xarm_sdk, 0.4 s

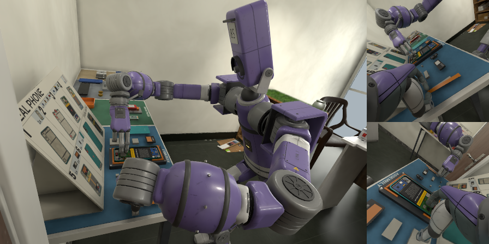R 589 -51 38, 1 -11 -99, 1 99 -11, 71, tips 15 3 124, 24 89 125, 7 89 125, -10 40 66. L 579 209 3, 0 -3 -100, 1 100 -3, 0, tips 18 -34 107, 19 -55 109, 6 -44 69, -10 -41 61. Base. Camera 643 568 442, -38 -82 -42, -93 34 17
right.set_servo_cartesian([588.9, -50.9, 37.6, -173.7, 0.7, 179.8])
right.set_gripper_position(629)
right.move_thumb(15.0, 2.7, 124.2)
right.move_index(23.7, 89.0, 125.4)
right.move_middle(6.5, 88.6, 125.0)
right.move_ring(-9.8, 39.9, 65.9)
left.set_servo_cartesian([578.8, 208.7, 3.3, -178.4, 0.2, 179.6])
left.set_gripper_position(2)
left.move_thumb(17.9, -34.3, 106.8)
left.move_index(19.2, -55.4, 108.6)
left.move_middle(6.2, -43.6, 68.7)
left.move_ring(-9.7, -41.0, 61.0)
base.move(0.0, 0.0, 0.0)

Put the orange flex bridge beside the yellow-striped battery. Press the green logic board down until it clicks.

right.set_servo_cartesian([588.8, -53.5, 32.4, -171.0, 0.2, 179.8])
right.set_gripper_position(674)
right.move_thumb(15.1, 2.8, 124.2)
right.move_index(24.6, 92.5, 125.3)
right.move_middle(6.6, 94.1, 125.9)
right.move_ring(-9.8, 40.1, 65.2)
left.set_servo_cartesian([580.7, 202.0, 22.5, -178.4, 0.1, 179.6])
left.set_gripper_position(0)
left.move_thumb(18.3, -37.3, 105.5)
left.move_index(19.5, -52.9, 107.4)
left.move_middle(6.2, -43.6, 69.2)
left.move_ring(-9.7, -41.1, 60.8)
base.move(0.1, 0.1, 0.0)
